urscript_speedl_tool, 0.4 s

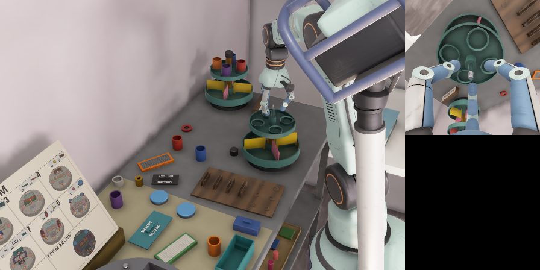R 200 817 1295, -1 100 -1, -100 -1 9, 47, tips 0 -32 147, 27 16 147, -27 16 147. Base. Camera 1025, -2 58 81, 100 3 0

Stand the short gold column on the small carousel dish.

speedl(in_tool([0.058, 0.148, -0.084, 0.00, -0.01, 0.25]), a=5)
rq_move(166)
set_thumb([0.000, 0.000, 0.000])
set_index([0.000, 0.000, 0.000])
set_middle([0.000, 0.000, 0.000])
set_base([0.000, 0.000, 0.000])
